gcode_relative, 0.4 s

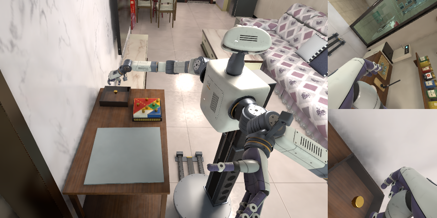R 537 -731 145, 0 -35 -94, 99 -16 6, 35, tips 15 12 125, 15 81 126, 6 43 75, -10 40 66, -21 39 60. L 400 528 635, 99 11 -7, 13 -92 36, 96, tips 15 12 123, 21 -106 124, 4 -106 125, -13 -107 122, -28 -104 102. Base. Camera 611 708 1048, -25 -73 -63, -96 29 5

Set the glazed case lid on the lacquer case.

T1 G91 G1 X0.9 Y-0.2 Z-36.8 A0.0 B0.0 C0.0 S34.9
